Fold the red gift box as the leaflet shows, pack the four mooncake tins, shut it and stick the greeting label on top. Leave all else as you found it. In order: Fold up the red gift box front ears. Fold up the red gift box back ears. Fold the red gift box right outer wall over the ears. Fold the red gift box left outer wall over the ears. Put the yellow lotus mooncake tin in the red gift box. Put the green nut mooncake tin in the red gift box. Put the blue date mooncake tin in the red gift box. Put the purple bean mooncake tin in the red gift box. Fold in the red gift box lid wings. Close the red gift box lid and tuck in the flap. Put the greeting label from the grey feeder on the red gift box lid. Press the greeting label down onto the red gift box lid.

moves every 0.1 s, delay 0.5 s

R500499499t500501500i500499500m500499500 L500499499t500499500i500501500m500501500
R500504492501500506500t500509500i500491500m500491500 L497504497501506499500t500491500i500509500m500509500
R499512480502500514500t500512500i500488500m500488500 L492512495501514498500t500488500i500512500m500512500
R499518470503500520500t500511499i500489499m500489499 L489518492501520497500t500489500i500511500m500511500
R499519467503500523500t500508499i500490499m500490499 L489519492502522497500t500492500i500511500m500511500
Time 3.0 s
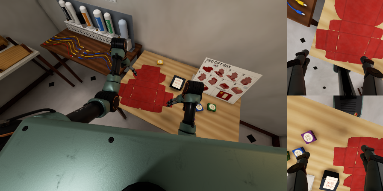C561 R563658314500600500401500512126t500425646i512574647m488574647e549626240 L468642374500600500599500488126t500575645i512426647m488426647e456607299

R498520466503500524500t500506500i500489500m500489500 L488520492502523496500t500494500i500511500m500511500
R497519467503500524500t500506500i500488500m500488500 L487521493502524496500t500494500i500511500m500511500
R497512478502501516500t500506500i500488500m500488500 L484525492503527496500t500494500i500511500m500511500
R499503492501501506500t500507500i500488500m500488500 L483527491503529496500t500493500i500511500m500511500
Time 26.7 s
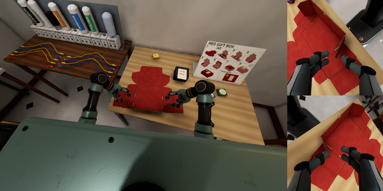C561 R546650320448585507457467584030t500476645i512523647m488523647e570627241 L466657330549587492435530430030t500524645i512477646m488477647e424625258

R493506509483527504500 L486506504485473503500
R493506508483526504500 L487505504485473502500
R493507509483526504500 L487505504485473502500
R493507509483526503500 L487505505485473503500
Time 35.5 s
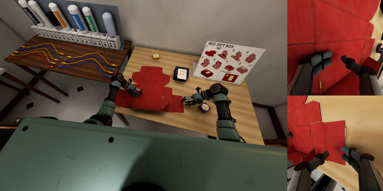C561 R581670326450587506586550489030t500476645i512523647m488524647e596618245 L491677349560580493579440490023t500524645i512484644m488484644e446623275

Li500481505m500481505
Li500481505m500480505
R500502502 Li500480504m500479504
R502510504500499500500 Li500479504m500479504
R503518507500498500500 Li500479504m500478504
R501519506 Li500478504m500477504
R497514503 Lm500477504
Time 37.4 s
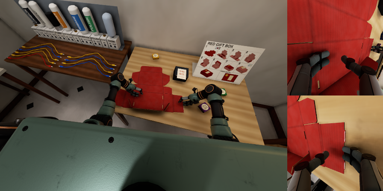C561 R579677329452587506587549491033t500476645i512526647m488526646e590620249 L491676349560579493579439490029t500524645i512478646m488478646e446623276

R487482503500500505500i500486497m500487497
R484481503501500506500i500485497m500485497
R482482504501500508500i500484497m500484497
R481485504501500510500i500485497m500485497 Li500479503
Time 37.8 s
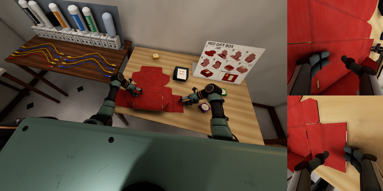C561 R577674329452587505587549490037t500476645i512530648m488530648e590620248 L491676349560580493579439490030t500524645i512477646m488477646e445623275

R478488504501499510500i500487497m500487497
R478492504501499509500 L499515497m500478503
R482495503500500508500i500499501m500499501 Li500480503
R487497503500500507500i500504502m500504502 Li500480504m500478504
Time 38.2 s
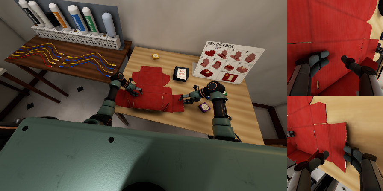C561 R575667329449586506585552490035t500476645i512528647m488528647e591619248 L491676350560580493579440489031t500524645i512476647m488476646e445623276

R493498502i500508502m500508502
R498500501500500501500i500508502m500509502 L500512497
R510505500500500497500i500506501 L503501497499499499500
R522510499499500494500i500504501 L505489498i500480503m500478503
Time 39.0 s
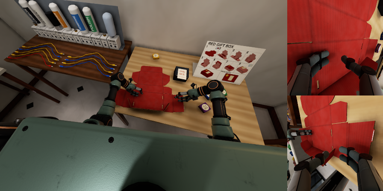C561 R566660330435576507575565492026t500476645i512519646m488519646e591620248 L492676349560580493579439489031t500524645i512476647m488476647e446623275

R480501543499500495500 L457503531500500506500i500515497m500517497
R476512551499500495500 L458504531500500507500i500509498m500511498
R475517554500500495500 L459503531501500507500
R477516550500500495500 L462502528501500507500
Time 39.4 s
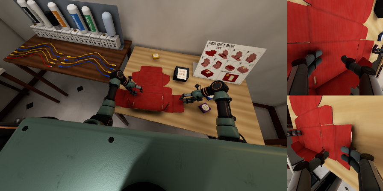C561 R577664328443582506581557491030t500476645i512523647m488523647e595618246 L490669350559580494580440491049t500524645i512458650m488457650e445623274

R485510530500500496500 L476500516
R494503510 L491499505
hold
R502498498501501500500
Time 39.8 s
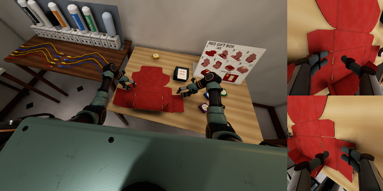C561 R571667347450586505586551490030t500476645i512523647m488523647e582615270 L472670364551586494585449491031t500524645i512476647m488476647e436615289

hold
hold
R500500499 L500500499
R500500498 L500500498
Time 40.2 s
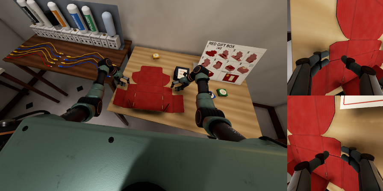C562 R566670359453588504588547490030t500476645i512523647m488523647e577611278 L463670370547588494587453491030t500524645i512476647m488477647e434612294

hold
R500499498
hold
hold
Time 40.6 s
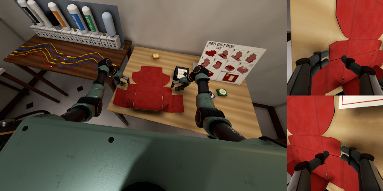C561 R566670359453588505588547490030t500476645i512523647m488523647e577611278 L463670370547588494588453491030t500524645i512476647m488477647e434612294

R495509499500500502500 L502509500500501498500
R490518498501501503500 L503518501500501497500
R490518499501501503500 L504518501500501498500
R493513499 L504513500
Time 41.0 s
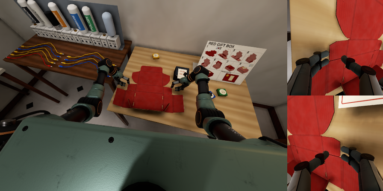C561 R566670359453588505588547490030t500476645i512523647m488523647e577611278 L463670370547588494588453490030t500524645i512476647m488477647e434612294

R494506500 L506506499
R493502499 L508502497
R490501500 L510502497m500498501
R489501500i500502501m500502501 L510502497i500498501
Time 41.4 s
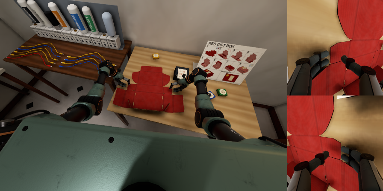C561 R563676358450587506586550489030t500476645i512523647m488523647e576611278 L464676371549587493586450489030t500524645i512476647m488477647e435610296

R489502500 L510502497i500498501
R490503500 L510503497
R490501500i500498500 L509501497
R491498500i500497500m500497500 L508499497i500503500
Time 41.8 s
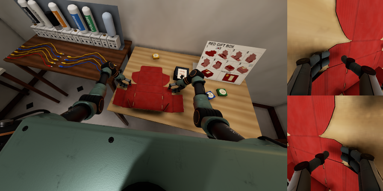C561 R561678359450587506586550490029t500476645i512522646m488522646e575611279 L467677371549587494586451489028t500524645i512478646m488478646e436610297

R492494500i500495500m500495500 L508495497m500505500
R492490499i500493499m500493499 L508490497i500506499
R491484499500500503500i500491499m500491499 L508485497500500497500i500508499m500508499
R490480499501500504500i500489498m500489498 L509480497500500495500i500511498m500511498
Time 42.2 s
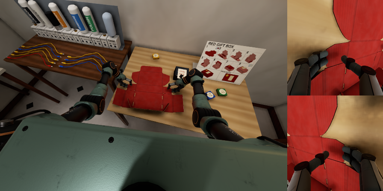C561 R560677360452587506587548489034t500476645i512527647m488527647e573612280 L468677372548588494587452489034t500524645i512473647m488473647e437611297

R488478499501500505500i500487498m500487498 L511479496499500494500i500512498m500512498
R485479500501500507500i500486497m500486497 L514479496499500493500i500514497m500514497
R482482501500499507500i500485497m500485497 L518482496499500493500i500515497m500515497
R479486501500499507500i500487497m500486497 L520486496499500493500i500514497m500514497
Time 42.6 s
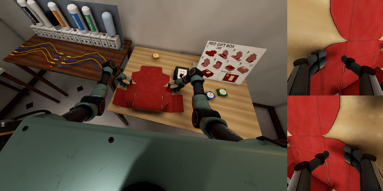C562 R559673359452587506587549489037t500476645i512530648m488530648e573612277 L469673370548587494587452489037t500524645i512470648m488470648e437611294

R481491501500500506500i500491498 L519492496499501494500
R487496500500500505500i500498500m500498500 L513496497499500495500i500503500
R503501498501500505500i500502501m500502501 L498501498499500495500i500498501m500498501
R517506496501500506500i500506502m500505502 L484507500499500495500i500495502m500495502
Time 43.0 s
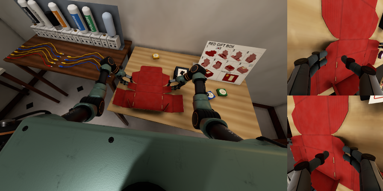C561 R556664360447585507584553490029t500476645i512522646m488522646e573613278 L472664371553584494584447490030t500524645i512477646m488477646e437612295

R525514495500500505500i500507502m500507502 L475514501499500495500i500493503m500493503
R526519496500500505500i500508502m500508502 L474519502499500495500i500492503m500492503
R521525497501500505500i500507502m500507502 L478526501499500495500i500492502m500492502
R515526497501500505500 L484527500500500495500m500496501
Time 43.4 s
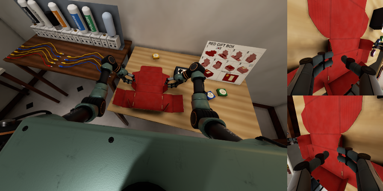C561 R551661360441581507580559490020t500476645i512513644m488513644e572613277 L476661370559581493580441490019t500524645i512487644m488487644e437612294

R508517497i500502500 L491517499i500498500m500498500
hold
L500499498
hold
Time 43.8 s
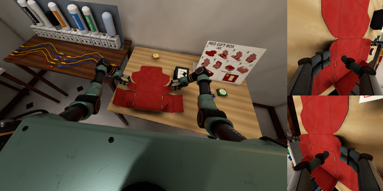C561 R561669359435576508575565490028t500476645i512521646m488521646e580610278 L466669371565576491575435491028t500524645i512479647m488479647e431608297

R500499499
hold
hold
L500498499
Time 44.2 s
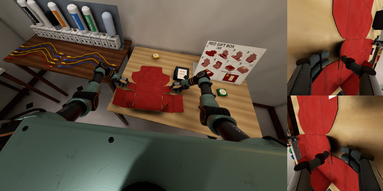C562 R563674358433574508574567491030t500476645i512523646m488523647e581608279 L464674371566574492574433491030t500524645i512477647m488477647e430607299

hold
hold
hold
R494502501500500501500t500504500i500496500m500494499 L506500499500500499500t500496500i500505500m500505500
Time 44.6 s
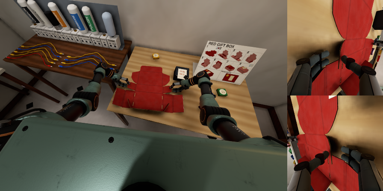C561 R563674358434574508574567491030t500476645i512523646m488523647e581608280 L464674371566574492574433491030t500524645i512477647m488477647e430607299

R488504502501500502500 L511502499500500498500
R485505503t500504500i500496500m500494500 L514502499500500498500t500496500i500505500m500505500
R486505503500500501500t500504500i500496500m500496500 L513502500500500498500t500496500i500505500m500505500
R490503502500500501500t500504500i500496500m500496500 L510501500t500496500i500505500m500505500
R493501501501499501500t500504500i500496500m500495500 L507500499t500496500i500505500m500505500
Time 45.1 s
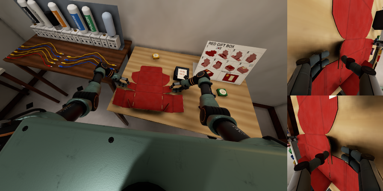C561 R563674358434574508574567491030t500476645i512523646m488523647e581608280 L464674371566574492574433491029t500524645i512477647m488477647e430607300

R496500499502499501500t500504500i500496500m500495500 L504499498501501499500t500496500i500506500m500505500
R498499498502499500500t500504500i500496500m500495500 Lt500496500i500506500m500505500
R500499498502499500500t500504500i500496500m500495500 L500499498502502500500t500496500i500506500m500506500
R500498499501498500500t500504500i500495500m500495500 Lt500496501i500506500m500506500
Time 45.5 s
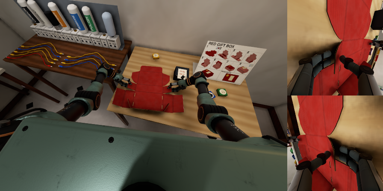C561 R558676360432573508572569491020t500481645i512519646m488517647e579607282 L469675371568573491572431491019t500519645i512483647m488483647e433606301

R500498499501498500500t500504500i500495500m500495500 L500499498501501500500t500496501i500505500m500506500
R500498498503498500500t500504500i500495500m500496500 L500498498502502499500t500497500i500501500
R500497496507495500500t500499500i500495500m500499500 L499497497506505498500t500494497i500505497m500504498
R500496495511491500500t500501500i500499500m500498499 L499496495511509497500t500488493i500510494m500508495
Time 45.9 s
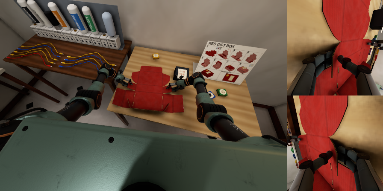C561 R556677360431572509572569493010t500486645i512514646m488511647e578607283 L471675371569572491571430490008t500514645i512489647m488489647e434606301

R499493494518487501500t500507497i500496498m500494497 L498495494518514495500t500484492i500514493m500511494
R499491492523483501500t500514493i500492495m500490495 L497495493523517493500t500485492
R500492491525482500500t500517492i500487494m500489495 L497495491525518494500i500516493m500508496
R500493491526481500500i500486493m500491496 L496495490525520495500
